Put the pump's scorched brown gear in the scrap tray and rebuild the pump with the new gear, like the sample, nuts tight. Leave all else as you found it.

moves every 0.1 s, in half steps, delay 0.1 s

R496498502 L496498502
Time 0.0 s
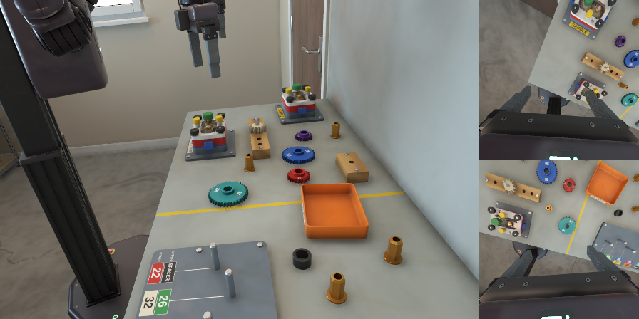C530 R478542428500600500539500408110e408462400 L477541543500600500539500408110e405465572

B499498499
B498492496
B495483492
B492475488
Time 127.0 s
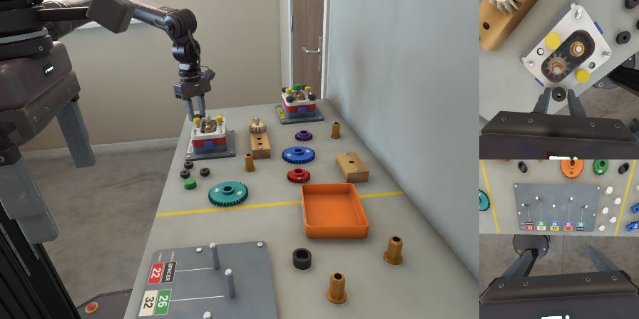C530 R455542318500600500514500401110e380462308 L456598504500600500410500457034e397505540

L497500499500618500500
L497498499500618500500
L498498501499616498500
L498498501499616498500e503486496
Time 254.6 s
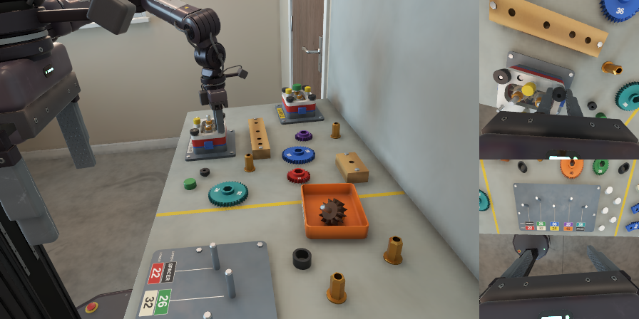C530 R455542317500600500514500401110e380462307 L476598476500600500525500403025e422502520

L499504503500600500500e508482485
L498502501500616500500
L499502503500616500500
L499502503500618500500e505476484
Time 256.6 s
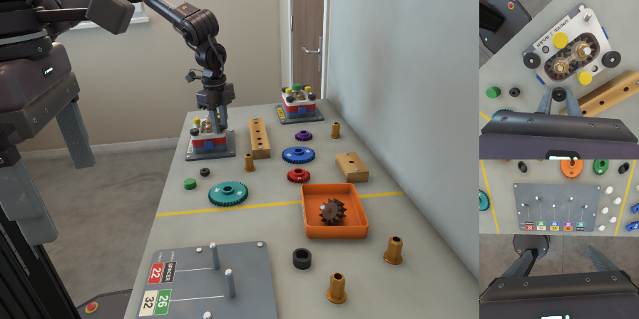C530 R455542317500600500514500401110e380462307 L477598476500600500579500562025e423495516

L498502501500618500500
L498502501500618500500e502502499
L498502501500610500510
L498502501500568500509
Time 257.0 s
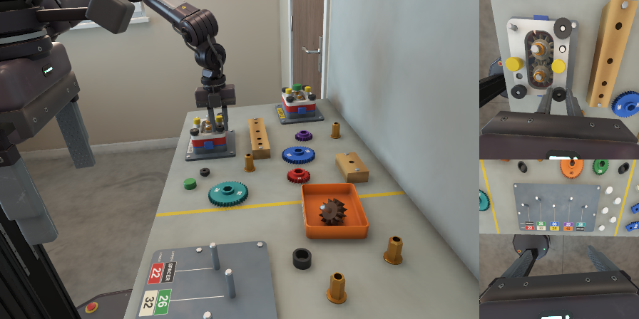C530 R455542317500600500514500401110e380462307 L477598476500600500597500478025e423495516

L498502501500524500500
hold
hold
hold
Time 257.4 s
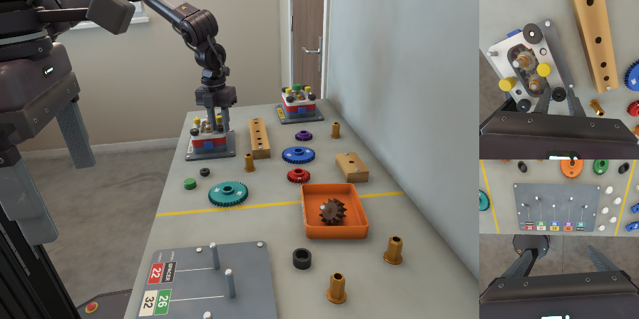C530 R455542317500600500514500401110e380462307 L477599476500600500591500458034e423494516

L496498502
hold
hold
hold
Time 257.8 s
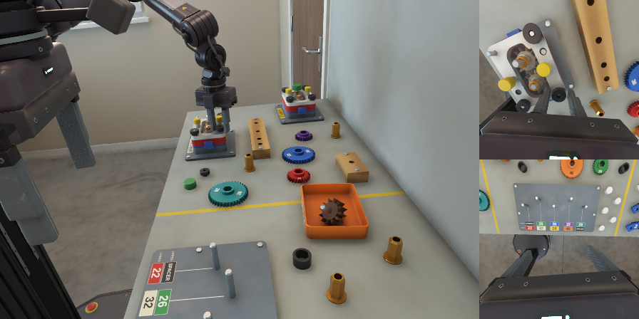C530 R455542317500600500514500401110e380462307 L477599476500600500591500458034e423494516

L498500501500450500500
L498500501500402500500
L496498502500386500500
L497498504500384500500
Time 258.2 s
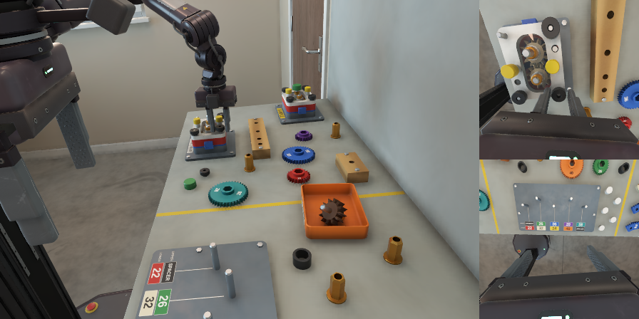C530 R455542317500600500514500401110e380462307 L477599476500600500600500505034e423498518

L498498501499384498500
L498500501499384498500e502520504
L496500502500384500500
L498498501500384500500e504510498
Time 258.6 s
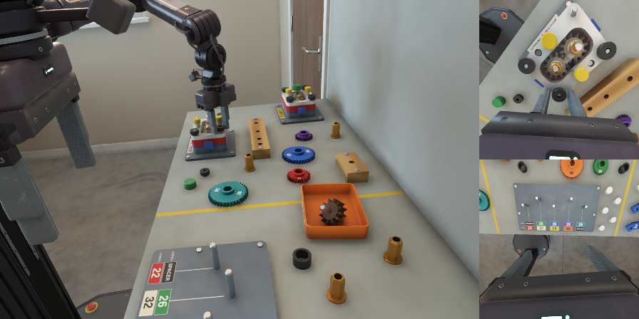C530 R455542317500600500514500401110e380462307 L477599476500600500550500587034e423503520

L496498502500384500500e504504495
L498498501500384500500e504504495
L496500502500384500500e503500496
L496500502500384500500e503500496
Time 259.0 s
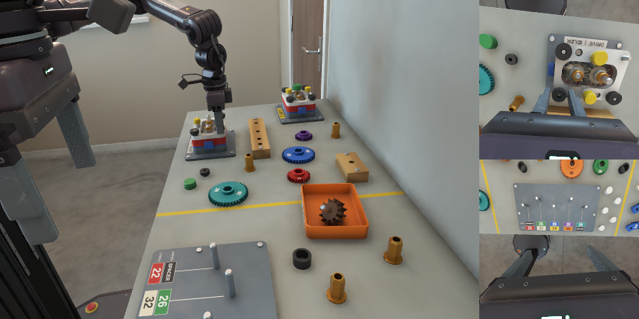C530 R455542317500600500514500401110e380462307 L477599476500600500475500597034e423503520

L498498501500384500500e503498496
L498498501500384500500
L498498501500384500500e503498496
L496500502500384500500
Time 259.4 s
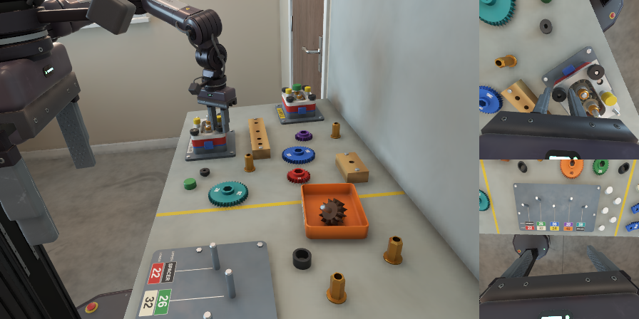C530 R455542317500600500514500401110e380462307 L477599476499600500409500541034e423503520

L498498501502384499500e503496496
L496500502500384500500
L498498501500384500500e503498496
L496500502500384500500e503498496
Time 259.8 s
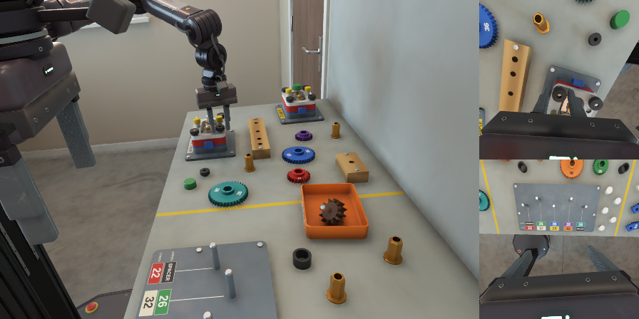C530 R455542317500600500514500401110e380462307 L477599476500600500411500455034e423504520

L498498501500384500500e503498496
L498498501500384500500e502502499
L498498501500384500500
L496498502500392500483e501514502
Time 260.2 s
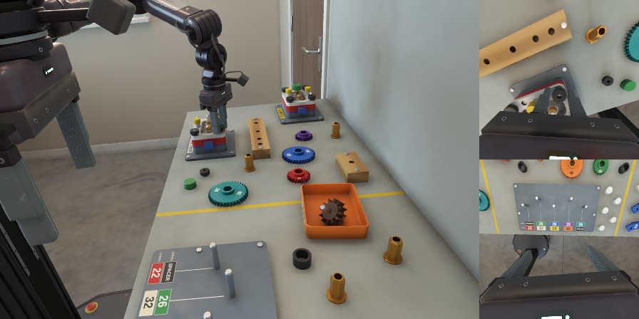C530 R455542317500600500514500401110e380462307 L477598476500600500478500402034e422505520

L497500504500434500500
L499498503499478498500
hold
L497500499500500500500
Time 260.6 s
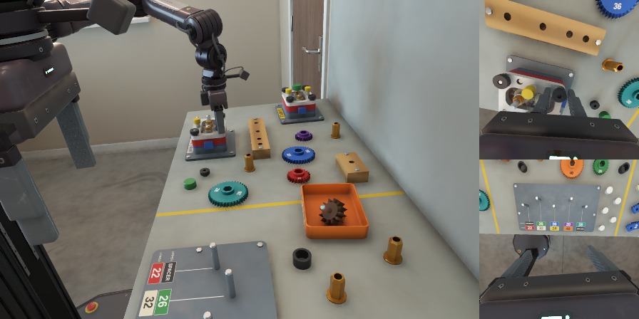C530 R455542317500600500514500401110e380462307 L477598477500600499519499402028e422505521

hold
L496500502500508500500
L496500502500550500500
L496500502500594500500
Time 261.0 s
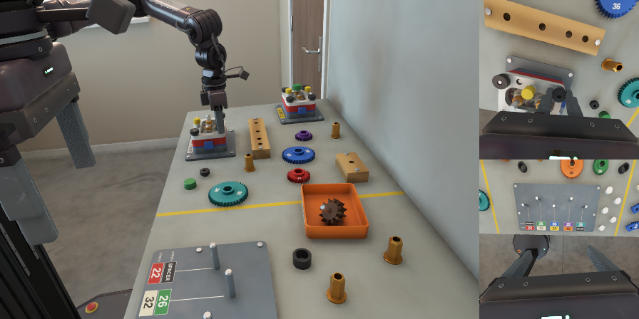C530 R455542317500600500514500401110e380462307 L477598476500600499511499401025e422505521

L496500502500614500500e505478488
L496500502500618500500
L497500504500618500500
L497500504500618500500e506476486
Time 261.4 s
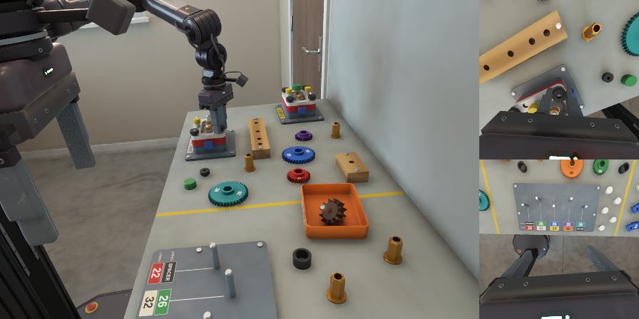C530 R455542317500600500514500401110e380462307 L477598476500600500424499435025e423500519

L497500504500618500500
L497500504500616500500
L497500504500616500500e502490492
L497500504500618500500
